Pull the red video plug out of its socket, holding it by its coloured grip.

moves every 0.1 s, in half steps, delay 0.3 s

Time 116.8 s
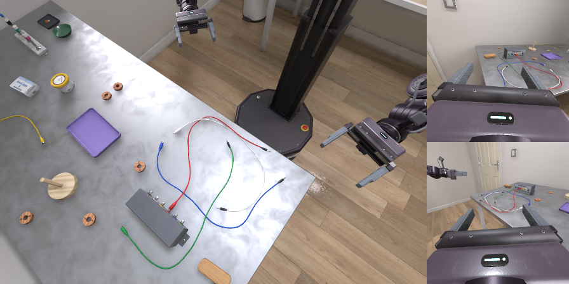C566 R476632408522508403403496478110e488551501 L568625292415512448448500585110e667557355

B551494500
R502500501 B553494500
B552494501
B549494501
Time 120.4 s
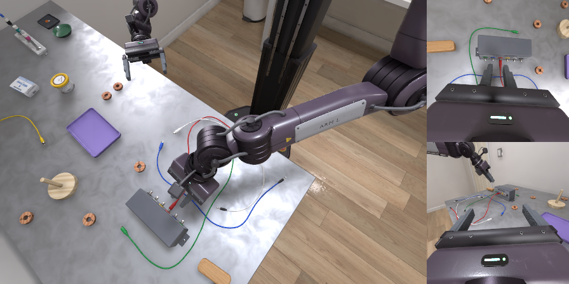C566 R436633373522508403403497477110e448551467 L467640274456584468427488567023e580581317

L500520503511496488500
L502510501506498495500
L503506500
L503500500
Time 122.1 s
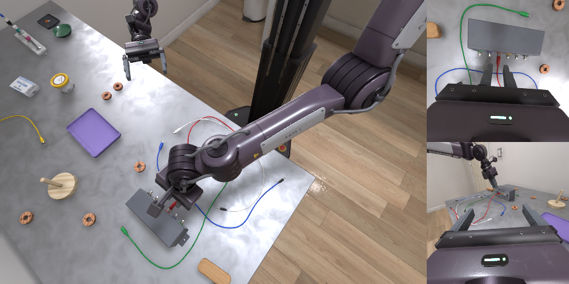C566 R436633373522508403403497477110e448551467 L463649275471594481422488562023e561580318

L491542496
L491538496
L493532492
L495522496
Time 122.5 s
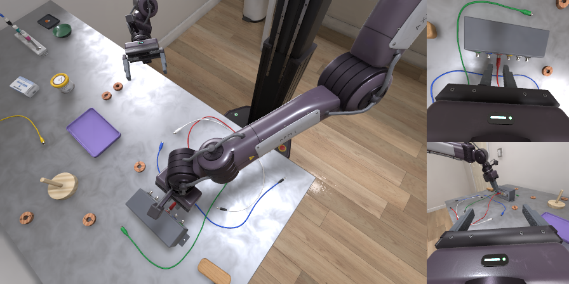C566 R436633373522508403403497477110e448551467 L462655274471594481422488562023e558580318

L498512499
hold
hold
L503498500500500500477
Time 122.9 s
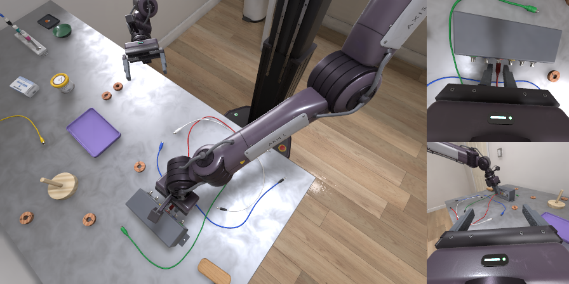C566 R436633373522508403403497477110e448551467 L460663273471594481422488562023e553578316

hold
hold
hold
hold
hold
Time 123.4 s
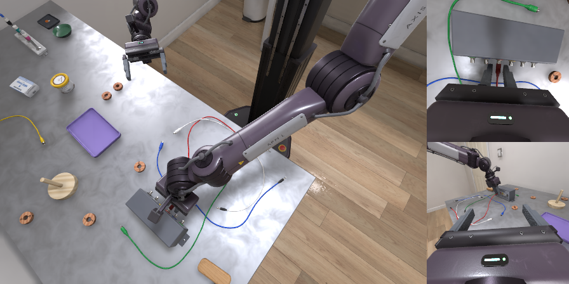C566 R436633373522508403403497477110e448551467 L459663273471594481422488562023e552577316

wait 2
L508498506
L512498511
L516498515
L521498521
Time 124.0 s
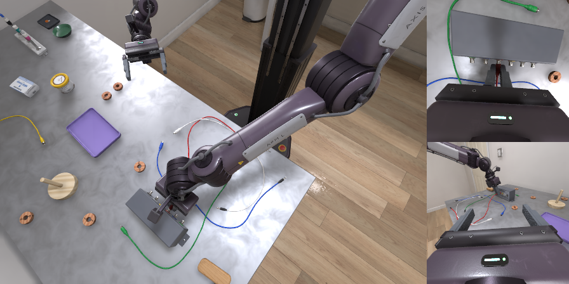C566 R436633373522508403403497477110e448551467 L459663273471594481422488562010e552577316

L525498527
L523498525
L515500516
L510500510
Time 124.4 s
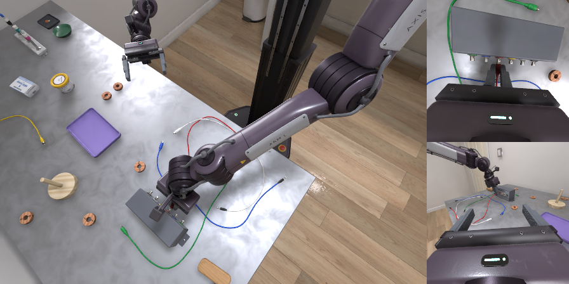C566 R436633373522508403403497477110e448551467 L460663274471594481422488562010e555579317

L508500509
L508500509
hold
hold
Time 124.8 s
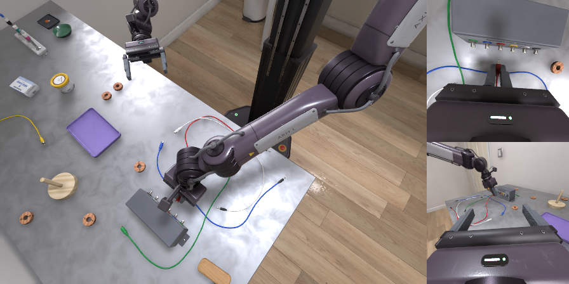C566 R436633374522508403403497477110e448551467 L464663279471594481422488562010e559580319

hold
hold
L502508501
L502516501
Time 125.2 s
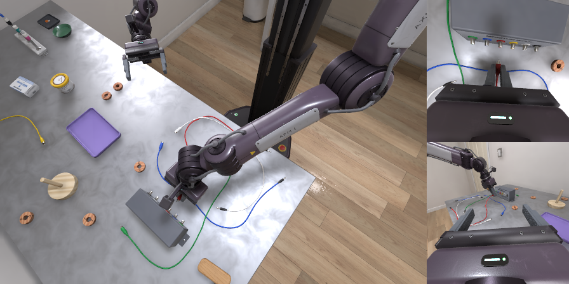C566 R436633373522508403403497477110e448551467 L465663280471594481422488562010e561581319

L503520500
L503520500
L502518501
L503516500
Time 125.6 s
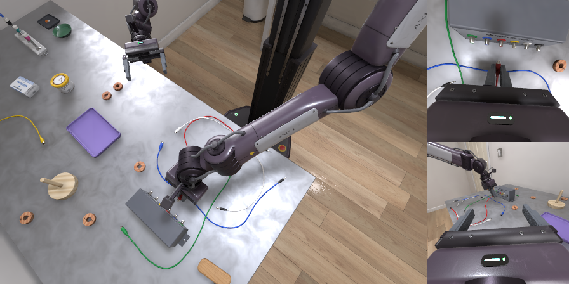C566 R436633373522508403403497477110e448551467 L465665280471594481422488562010e560580319

L503510500
L503504500
L502502501
hold
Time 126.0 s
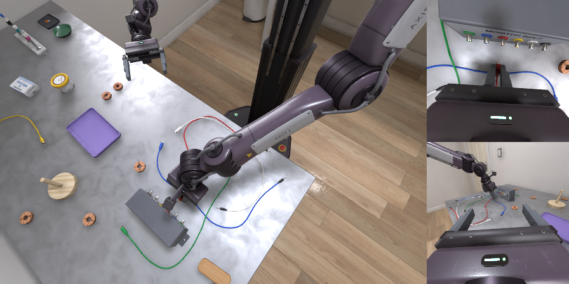C566 R436633373522508403403497477110e448551467 L465670280471594481422488562010e558580319

hold
L503498500
hold
L503498500500500500515
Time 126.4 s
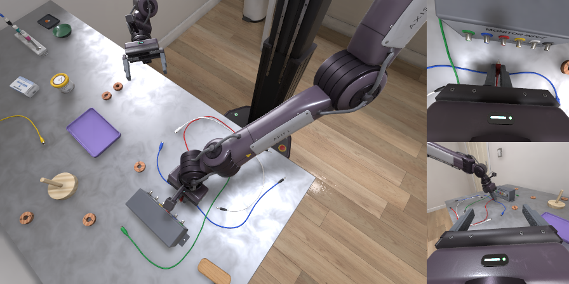C566 R436633373522508403403497477110e448551467 L465671280471594481422489562010e557580319

hold
hold
hold
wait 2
L504494501e502504507
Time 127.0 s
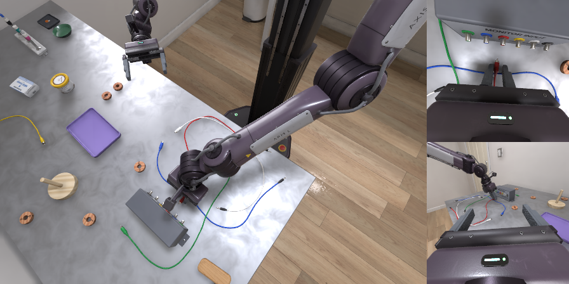C566 R436633373522508403403497477110e448551467 L465670280471594481422489562025e557580319

L508484503e510506507
L511464506e522506507
L517442508
L522426511
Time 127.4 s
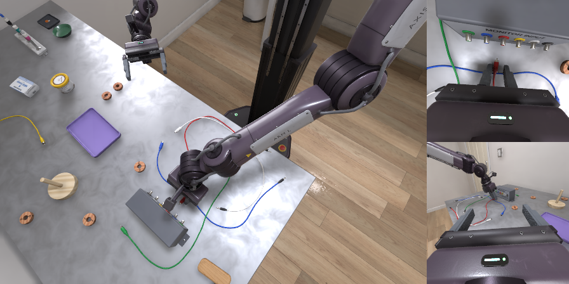C566 R436633373522508403403497477110e448551467 L465670280471594481422489562025e557580319

L523416513
L519418512
L516432509
L512452507e508506519
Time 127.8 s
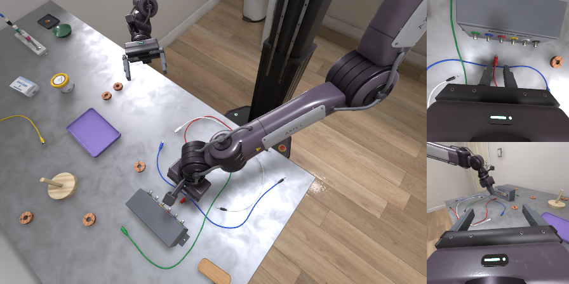C566 R436633373522508403403497477110e448551467 L468659282471594481422489562025e565582321

L509470504
L506482502
hold
L504498501
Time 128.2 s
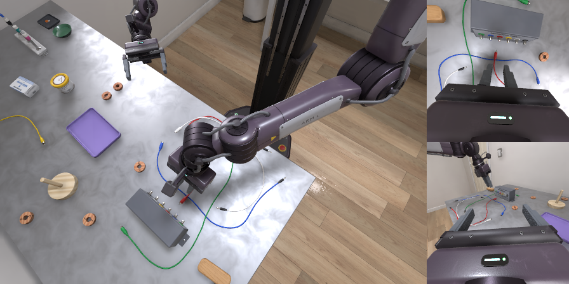C566 R436633373522508403403497477110e448551467 L471644284471594481422489562025e571583325

hold
hold
hold
hold
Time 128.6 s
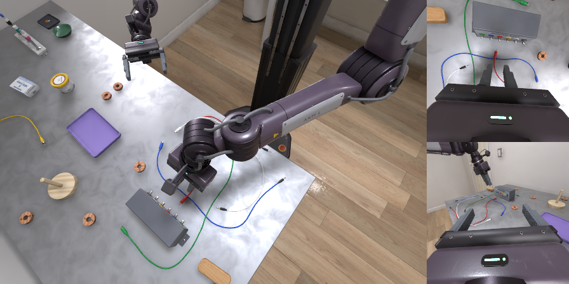C566 R436633373522508403403497477110e448551467 L472642284471594481422489562025e571584326

hold
hold
hold
hold
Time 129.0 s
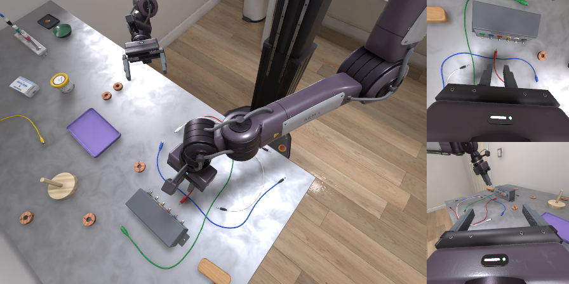C566 R436633373522508403403497477110e448551467 L472642284471594481422489562025e571584326

hold
hold
hold
hold
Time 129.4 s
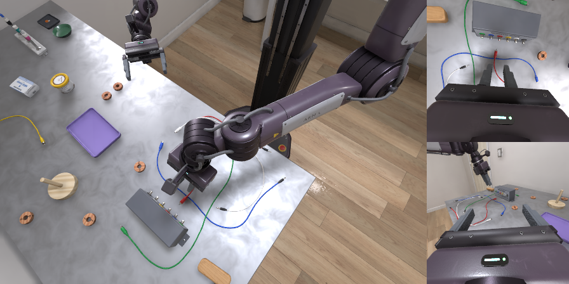C566 R436633373522508403403497477110e448551467 L472642284471594481422489562025e571584326

done
